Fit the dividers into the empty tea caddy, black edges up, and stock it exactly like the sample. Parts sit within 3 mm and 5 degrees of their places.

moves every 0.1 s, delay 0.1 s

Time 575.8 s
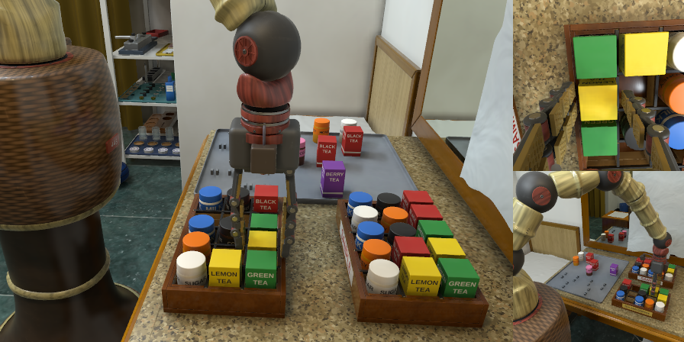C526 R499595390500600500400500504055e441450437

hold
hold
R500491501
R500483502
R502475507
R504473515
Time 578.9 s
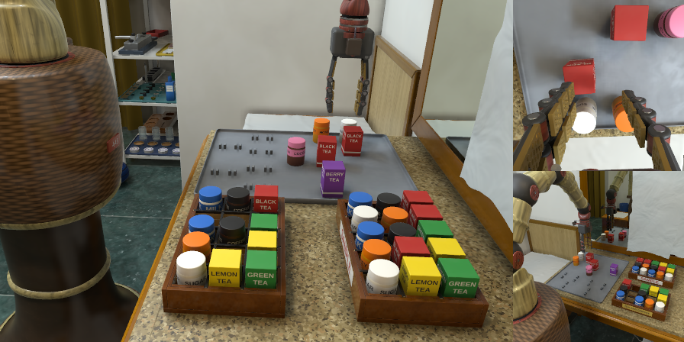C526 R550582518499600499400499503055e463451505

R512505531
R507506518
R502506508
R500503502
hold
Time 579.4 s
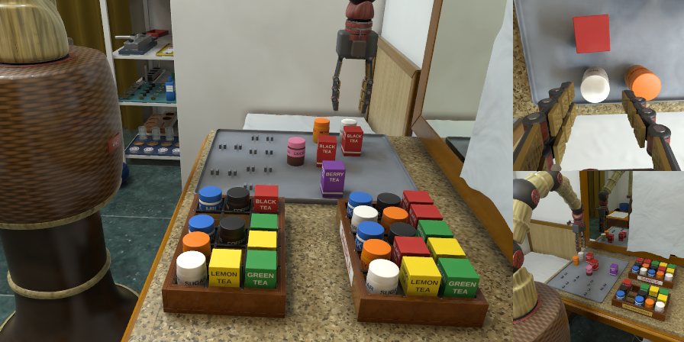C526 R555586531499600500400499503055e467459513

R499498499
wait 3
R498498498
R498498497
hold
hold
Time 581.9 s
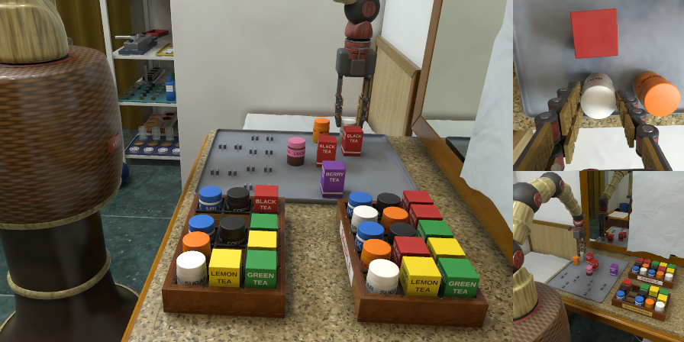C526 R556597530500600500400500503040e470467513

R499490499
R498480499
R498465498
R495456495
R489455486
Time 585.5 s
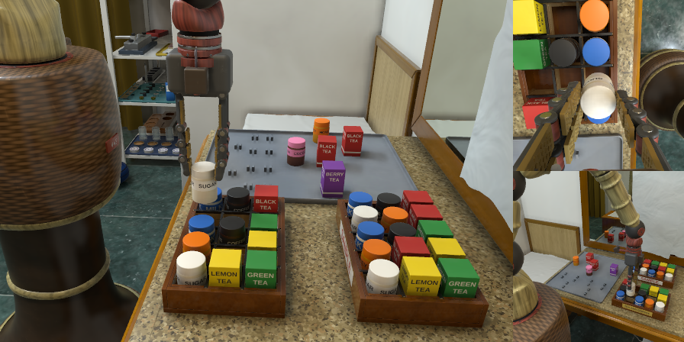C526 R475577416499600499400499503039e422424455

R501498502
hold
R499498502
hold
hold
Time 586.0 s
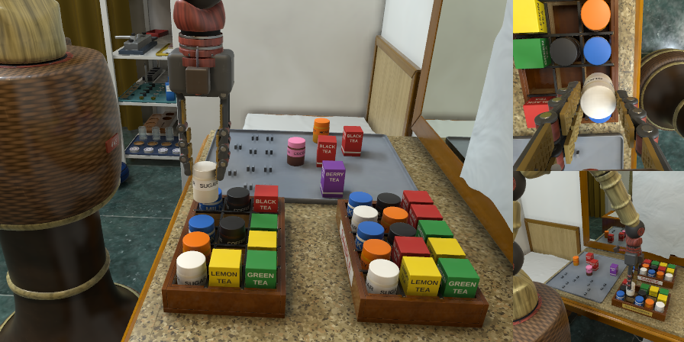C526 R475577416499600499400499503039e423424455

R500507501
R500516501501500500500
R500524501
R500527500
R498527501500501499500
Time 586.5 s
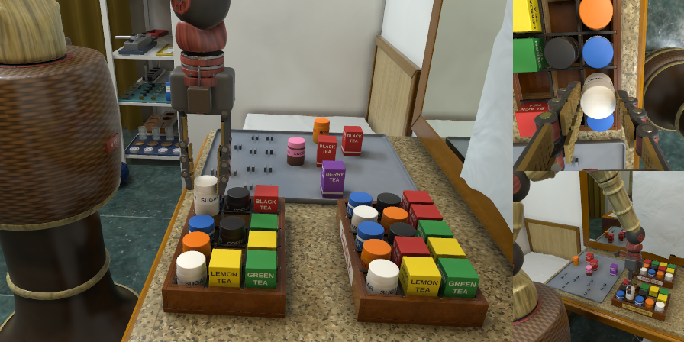C526 R475587416499600500400499503039e428431451

R498523501
R499516501
R499509501
R499503501
hold
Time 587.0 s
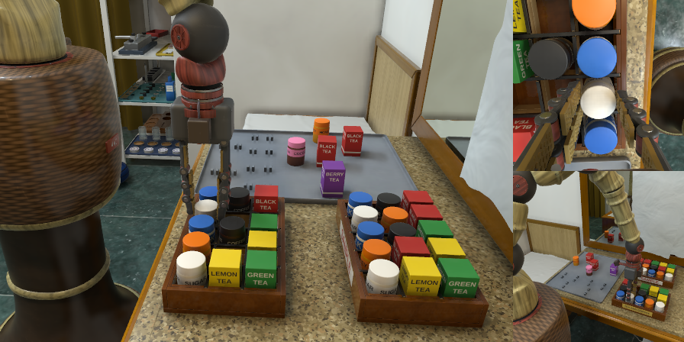C526 R475595416500600500400500504039e431436449

hold
R499499501500500500515
hold
hold
hold
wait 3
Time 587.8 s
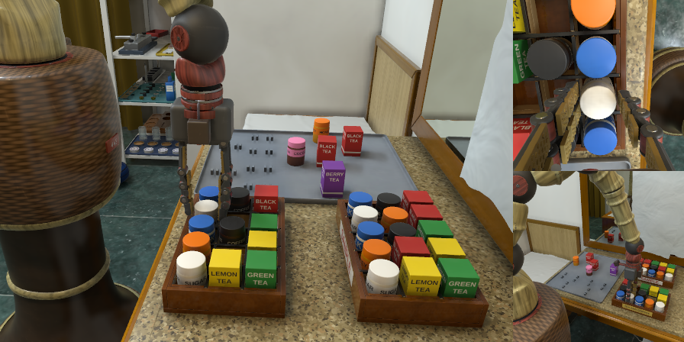C526 R475596416500600501400500504049e431436448

hold
hold
hold
R500491501
R500483502
R503475505
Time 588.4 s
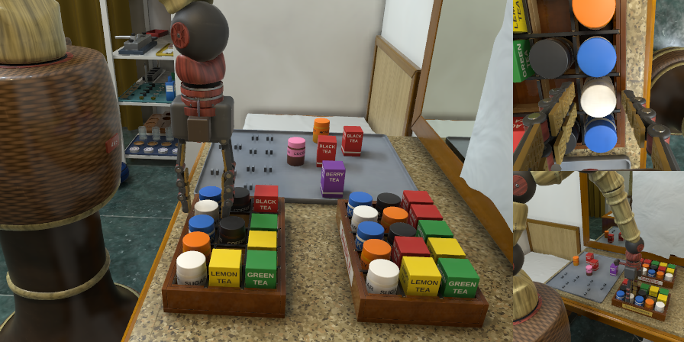C526 R475593416500600500400500504055e430436449

R507472511
R517475522
R525483533
R530492540
R532496542500501500500
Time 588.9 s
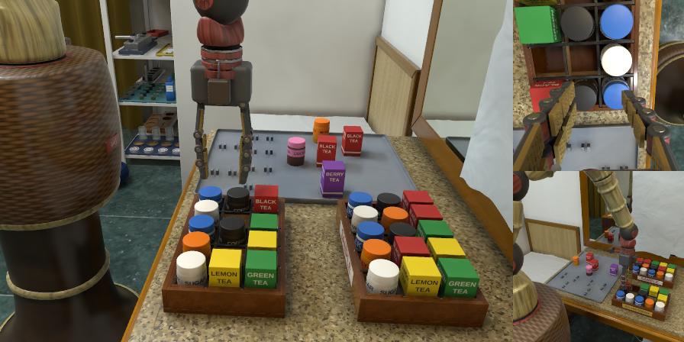C526 R484583427500600500400500504055e429429457

R532498542
R531498542501501499500
R531498542501501499500
R532498541
R532499542501501499500
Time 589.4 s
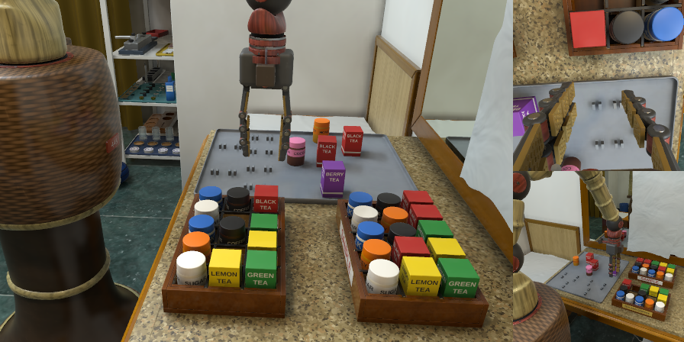C526 R502582450499600499400499505055e438430470

R532499541501501499500
R532499541
R532498541501501499500
R531498541
R532498541
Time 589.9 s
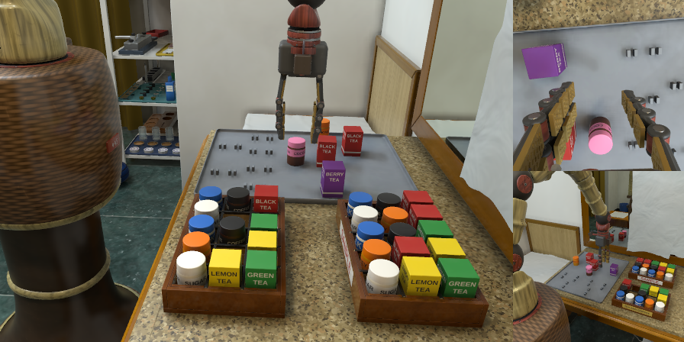C526 R519582472500600500400500507055e447435481

R531499540501501499500
R530500538
R526502532
R519505525500501500500
R511506515
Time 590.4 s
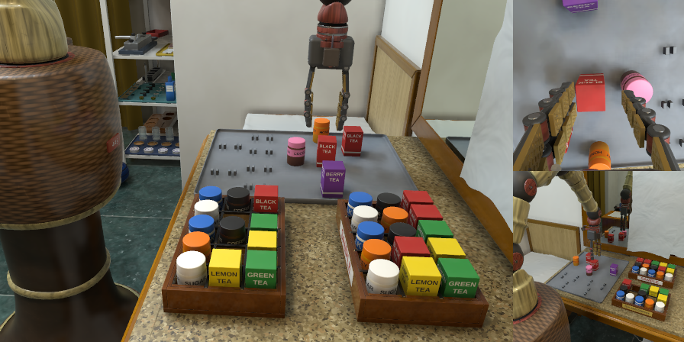C526 R535584493500600500400500508055e456442492

R505506506501500499500
R500503501
R499500499
hold
hold
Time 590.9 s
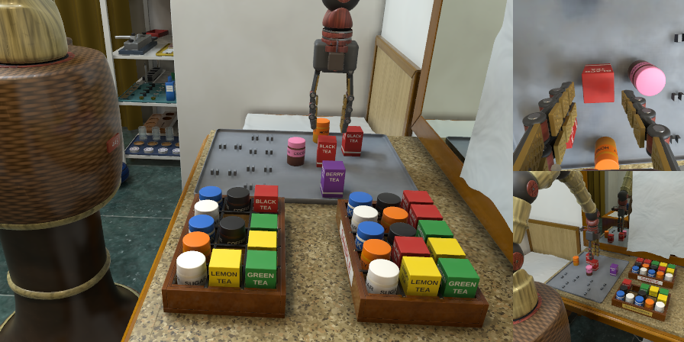C526 R538586496500600500400500509055e459445495

hold
hold
R498499498
hold
R498498498
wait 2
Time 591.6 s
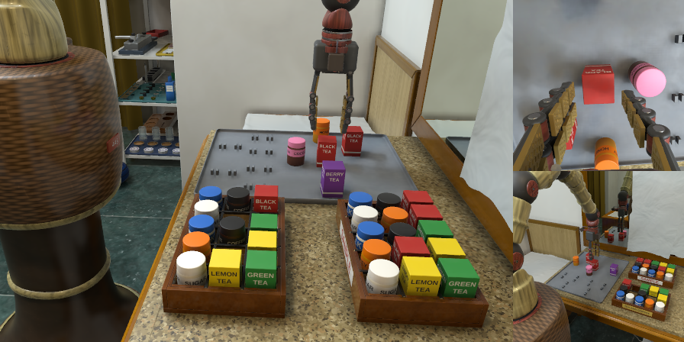C526 R537586495500600500400500509055e458445494

hold
R499504499
R499510498
R498516498
R499516498500499499485
R499513499
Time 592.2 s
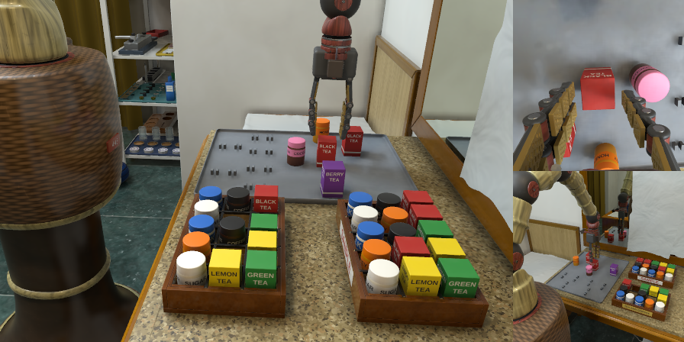C526 R537591495500600500400500509055e460448494

R499508499
hold
R499499499
hold
hold
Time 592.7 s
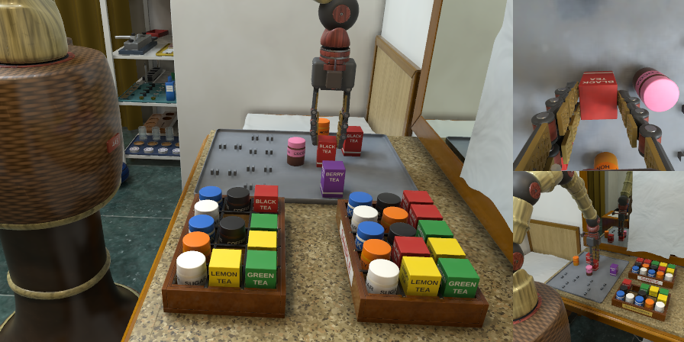C526 R537596495500600500400500508042e462451494

R499491499
R499480499
R498464498500500500500
R495455494
R492455484
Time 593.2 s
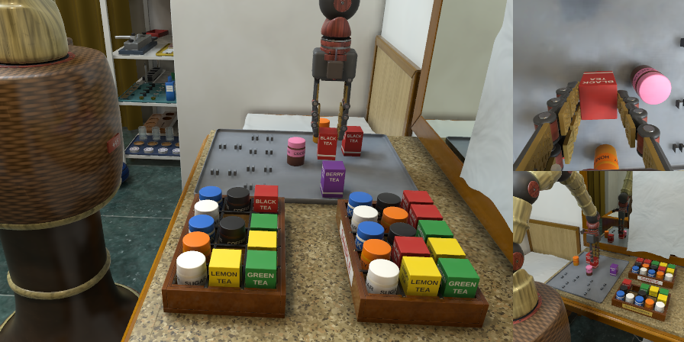C526 R537588495500600500400500508041e459446494

R486464473
R481478461500499501500
R478490454
R476497451
R475498450500499500500
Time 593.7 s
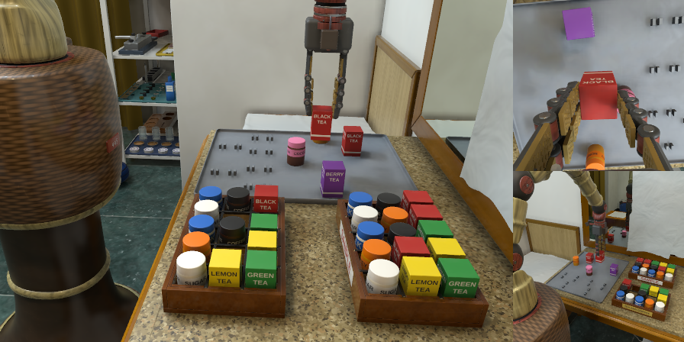C526 R530573479500600500400500507041e449434486

R475498450
R475498451499499500500
R475499451499499501500
R476499451
R477498451
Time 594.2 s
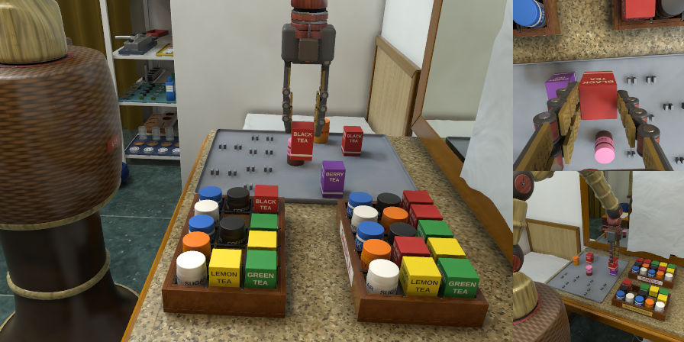C526 R517573452500600500400500505041e442431473

R476498451499499500500
R476499451
R477499453499499500500
R480501460
R484503468
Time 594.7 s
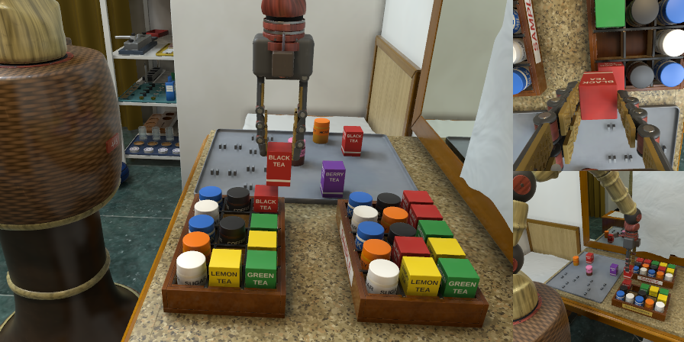C526 R505573425500600501400500504041e436430460

R489505480
R494505490
hold
R499499501
hold
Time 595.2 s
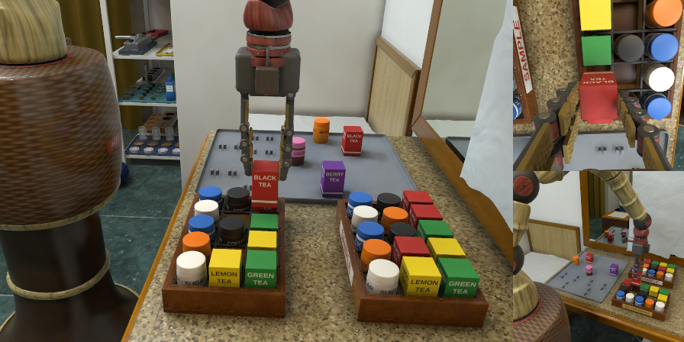C526 R500576415500600500400500504041e435432454

hold
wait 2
R500498502
R500498503
hold
hold
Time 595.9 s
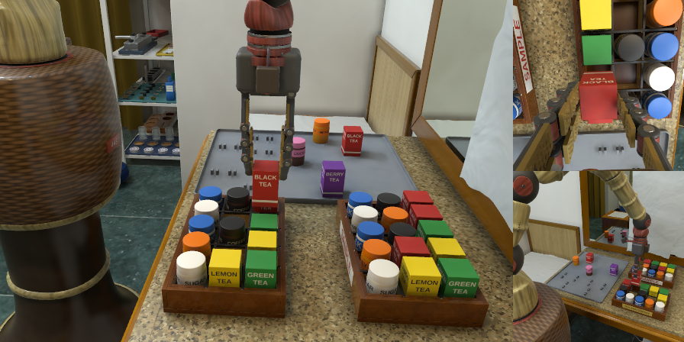C526 R500576415500600500400500504041e435432454

hold
R499506501500499500500
R499515500
R499524500
R499527500
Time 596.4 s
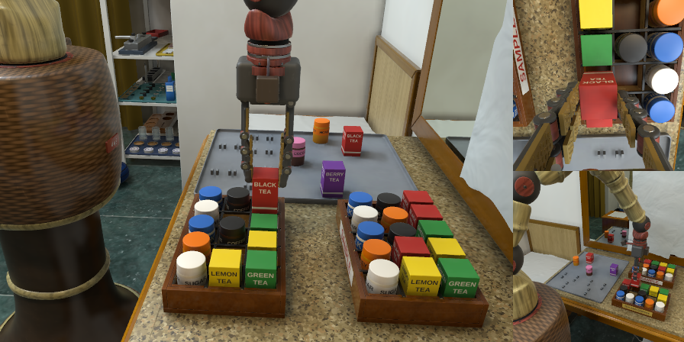C526 R500580415500600500400500503041e437434453

R498527501
R499523501
R499516501
R499509501
R499503501
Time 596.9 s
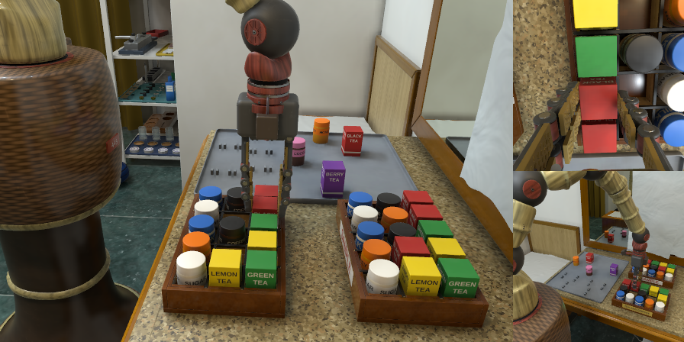C526 R500594415500600500400500503041e442443450

hold
hold
R499499501500500500514
hold
hold
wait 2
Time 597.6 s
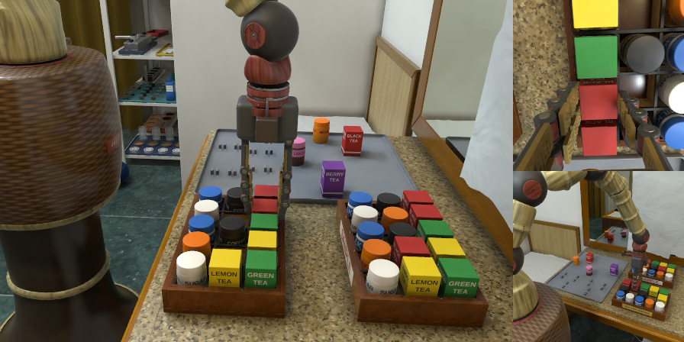C526 R500594415500600500400500503041e442443450

hold
hold
hold
hold
hold
R500489501
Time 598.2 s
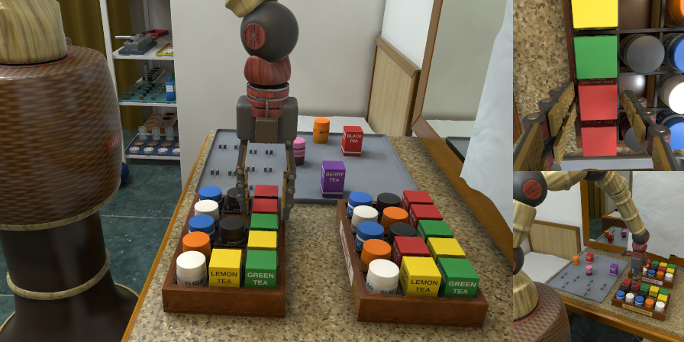C526 R500594415500600500400500503055e442443450

R500480503
R504474509
R509474519
R518480532
R524488543
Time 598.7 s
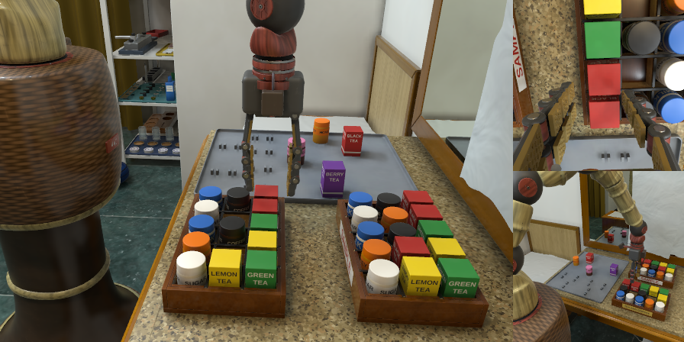C526 R503584420500600500400500503055e440437454

R527495549
R527497550
R526499550501499500500
R527498549
R528498549
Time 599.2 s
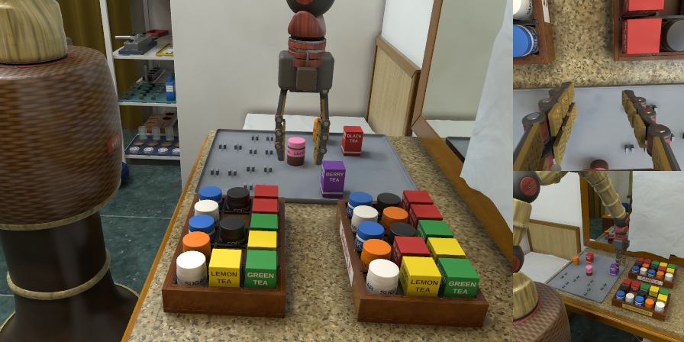C526 R518582447499600500400499502055e446437468

R528498549
R527498549
R527498548501499499500
R527498548
R527498548
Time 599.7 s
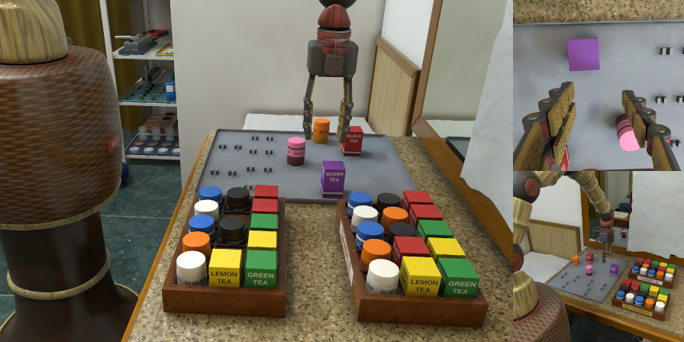C526 R533582473500600500400500501055e454441482

R527499548
R527499548
R527498548500499499500
R526499546
R522502540
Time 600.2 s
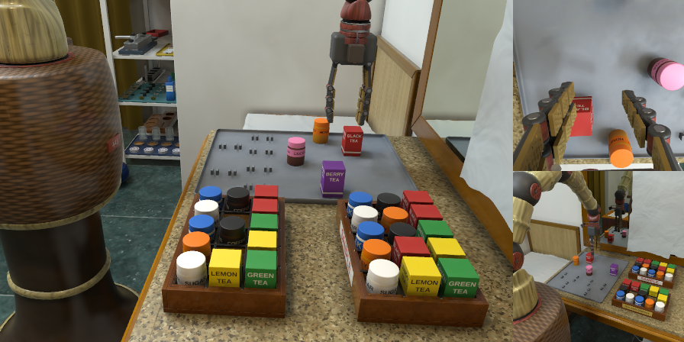C526 R550582503500600499400500501055e463451499

R518505532
R511506519
R505506508
R500503502
R499500500
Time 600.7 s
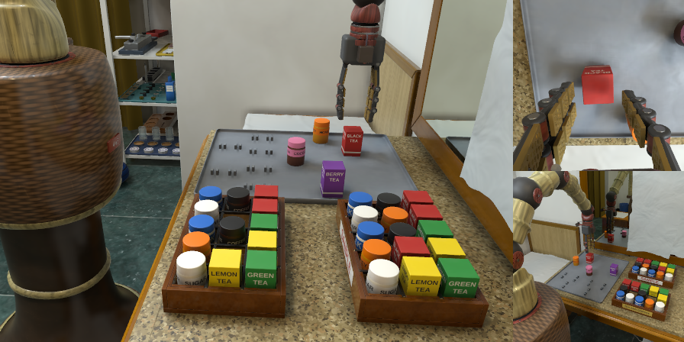C526 R556586513500600499400500500055e467457504

R499498499501500500500
hold
hold
hold
hold
R498498498
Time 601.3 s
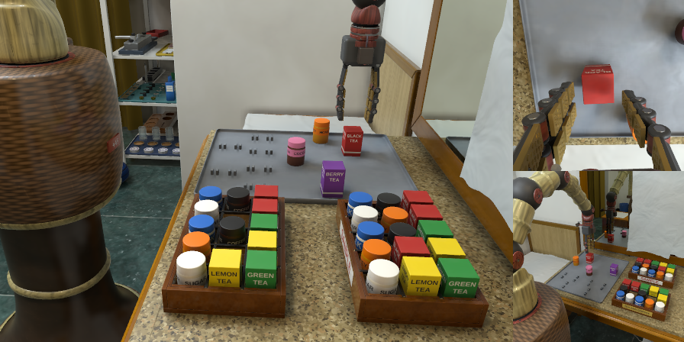C526 R556586513500600500400500500055e467458503

R498498497
R498497498
hold
hold
hold
R499507499
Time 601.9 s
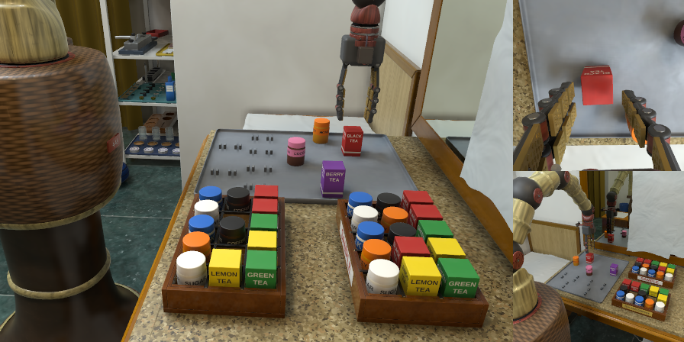C526 R555586512500600500400500500055e467457503

R500514498500499500485
R499516498
R499512499
hold
R499499500
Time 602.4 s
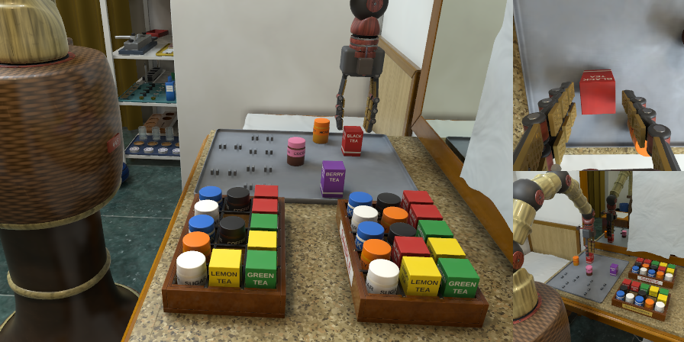C526 R556593512499600500400499500055e469462503

R499497499
hold
hold
R499499499500500500497
hold
